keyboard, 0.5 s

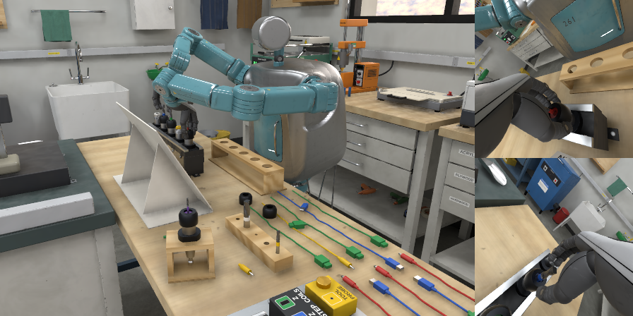R -302 332 1537, -1 100 1, -70 -1 71, 50, tips 15 14 124, 24 79 125, 7 79 125. L -177 377 1313, 0 100 0, -33 0 -94, 36, tips 21 -21 124, 25 -72 125, 5 -72 125. Base. Camera 521, 0 34 94, 100 0 0

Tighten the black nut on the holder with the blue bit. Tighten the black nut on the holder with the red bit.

R> d37 r49 s39 q15 x13 thumb 0 6 0 index 0 -4 0 middle 0 -6 0 L> r35 q7 z15 thumb -5 8 0 index -1 -8 0 middle 1 -8 0
